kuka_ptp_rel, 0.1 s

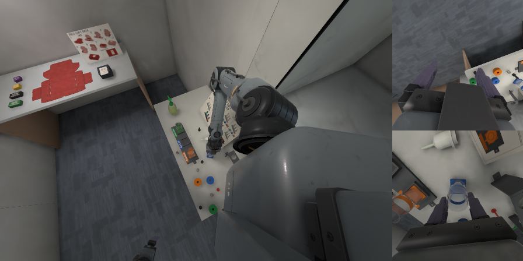R joints 31 59 -119 102 -7 -38 8, 101 -328 118, 0 0 -100, -98 -18 0, 49. L joints -20 2 -3 122 3 -103 1, 315 235 314, 0 0 -100, 0 -100 0, 94. Torso joints 762. Base. Head -80 66. Camera 170 -58 1072, 7 -40 -91, -98 -18 0

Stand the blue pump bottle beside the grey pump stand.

R: PTP_REL {A1 0.85, A2 1.30, A3 0.12, A4 1.61, A5 -0.92, A6 -0.25, A7 -0.74}
R: GRIP(45.0)
L: PTP_REL {A1 0.00, A2 0.00, A3 0.05, A4 0.02, A5 0.00, A6 -0.02, A7 -0.05}
